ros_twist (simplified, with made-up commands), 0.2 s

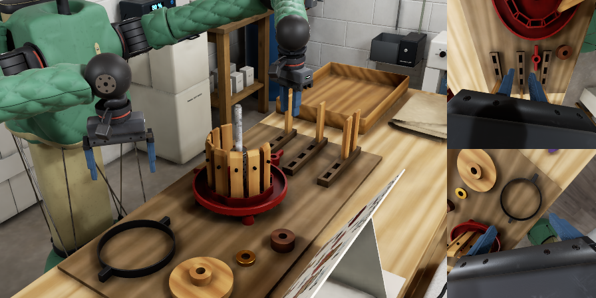R 767 -325 1096, 0 0 -100, -59 -81 0, 110. L 837 173 1075, 0 0 -100, -99 14 0, 30. Camera 1529 -812 1629, -60 63 -49, 73 68 -3

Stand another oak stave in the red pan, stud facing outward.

right_twist: {linear: {x: 0.000, y: 0.001, z: 0.000}, angular: {x: 0.00, y: 0.00, z: 0.00}}
right_gripper: {position: 0.110}
left_twist: {linear: {x: 0.157, y: 0.242, z: -0.026}, angular: {x: -0.02, y: 0.02, z: 0.40}}
left_gripper: {position: 0.030}
